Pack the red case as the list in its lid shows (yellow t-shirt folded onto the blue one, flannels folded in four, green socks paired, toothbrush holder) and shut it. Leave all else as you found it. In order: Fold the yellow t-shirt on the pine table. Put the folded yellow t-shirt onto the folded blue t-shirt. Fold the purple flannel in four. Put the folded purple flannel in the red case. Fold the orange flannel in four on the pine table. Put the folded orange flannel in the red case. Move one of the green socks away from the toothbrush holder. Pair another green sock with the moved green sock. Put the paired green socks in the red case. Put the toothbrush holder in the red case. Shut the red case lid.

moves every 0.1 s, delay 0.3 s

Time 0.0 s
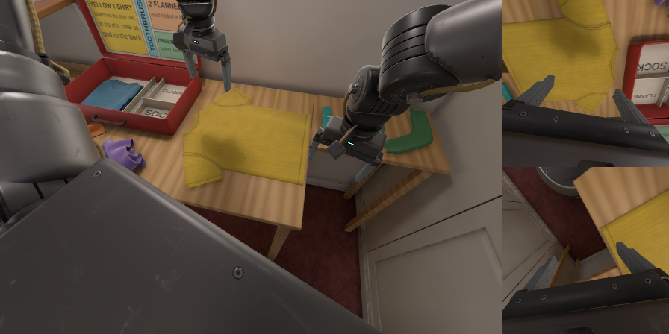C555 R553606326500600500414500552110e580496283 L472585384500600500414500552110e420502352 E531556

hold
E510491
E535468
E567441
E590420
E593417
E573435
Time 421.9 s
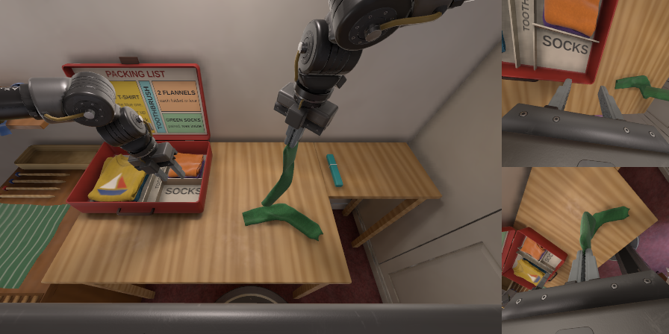C551 R520589341489599505582512444004e586502320 L441629346524597504597476500050e374544313 E500552

R475507497501488501500e479502504
R478507498500493501500
R479506499500495501500
R481507498501495501500
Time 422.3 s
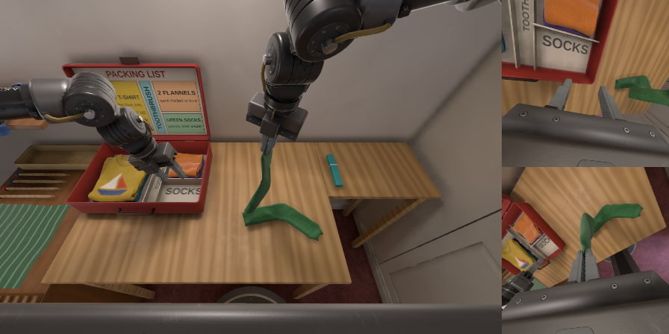C551 R508592339487599504592514462004e575503323 L441629346524597504597476500050e374544313 E500552

R483508498501495501500
R485507499501496501500
R487507499501496501500
R490507499501495501500
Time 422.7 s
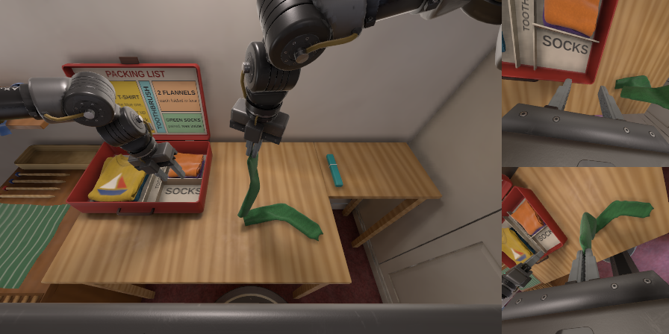C551 R500595338486599504594515469004e568505325 L441629346524597504597476500050e374544313 E500552

R494505500
hold
hold
hold
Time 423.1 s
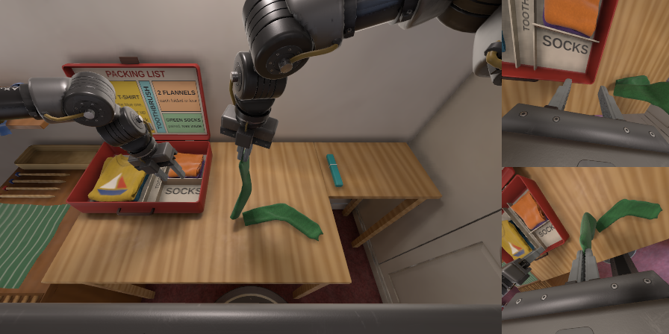C551 R495598338484599504595516474004e564507326 L441629346524597504597476500050e374544313 E500552

hold
hold
hold
hold
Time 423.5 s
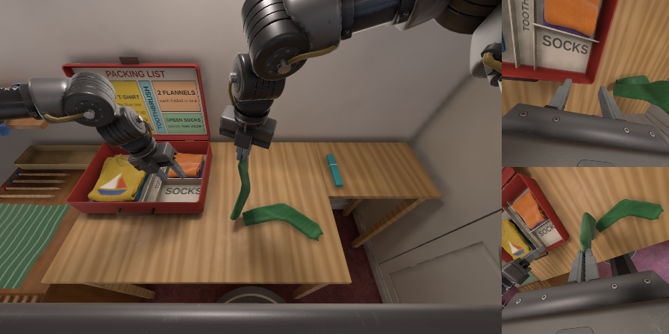C551 R495598338484599504595516474004e564507326 L441629346524597504597476500050e374544313 E500552

hold
hold
hold
hold
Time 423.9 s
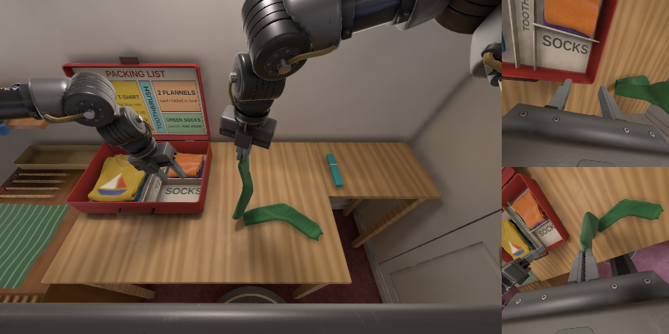C551 R495598338484599504595516474004e564507326 L441629346524597504597476500050e374544313 E500552

hold
hold
hold
hold
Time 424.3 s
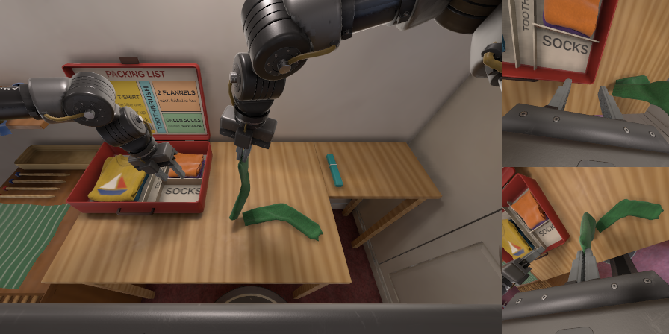C551 R495598338484599504595516474004e564507326 L441629346524597504597476500050e374544313 E500552

hold
hold
hold
hold
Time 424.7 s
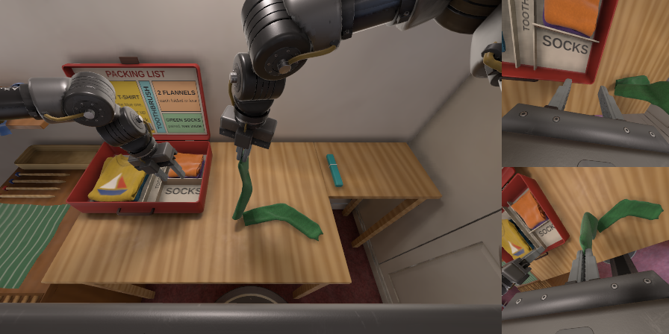C551 R495598338484599504595516474004e564507326 L441629346524597504597476500050e374544313 E500552

hold
hold
hold
hold
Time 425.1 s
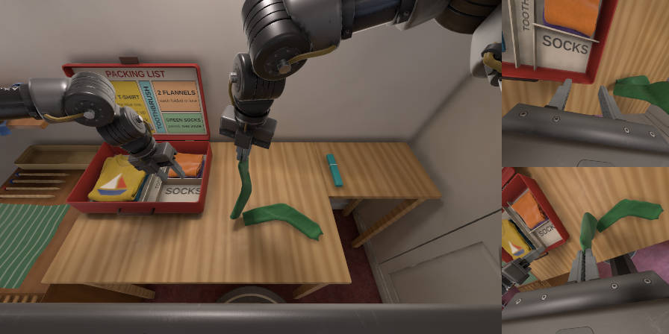C551 R495598338484599504595516474004e564507326 L441629346524597504597476500050e374544313 E500552

hold
hold
hold
hold
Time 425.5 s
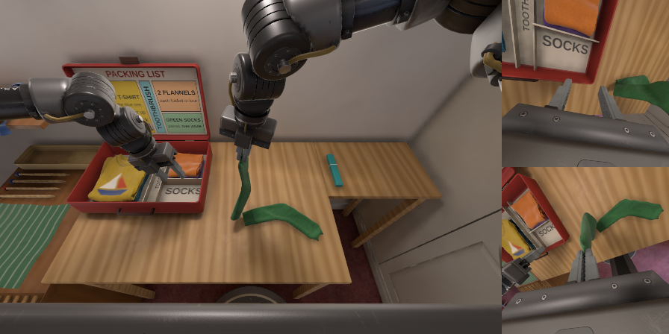C551 R495598338484599504595516474004e564507326 L441629346524597504597476500050e374544313 E500552

hold
hold
hold
hold
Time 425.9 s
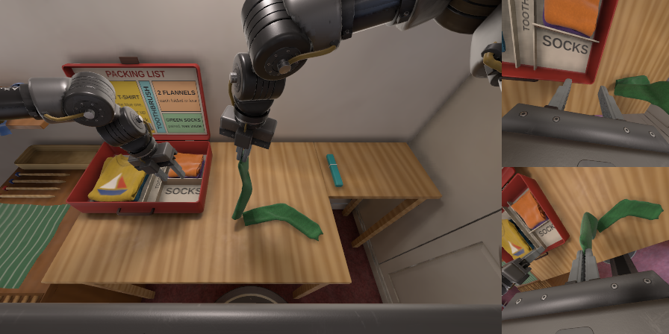C551 R495598338484599504595516474004e564507326 L441629346524597504597476500050e374544313 E500552

hold
hold
hold
hold
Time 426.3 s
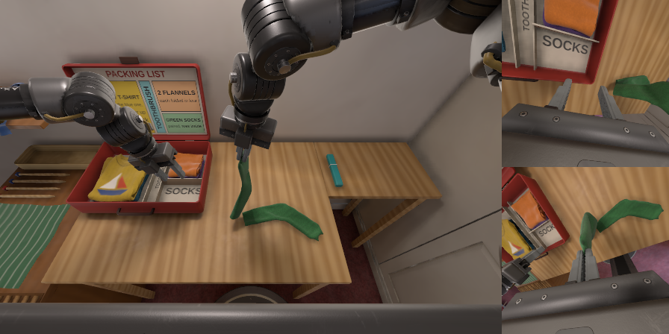C551 R495598338484599504595516474004e564507326 L441629346524597504597476500050e374544313 E500552

hold
hold
hold
hold
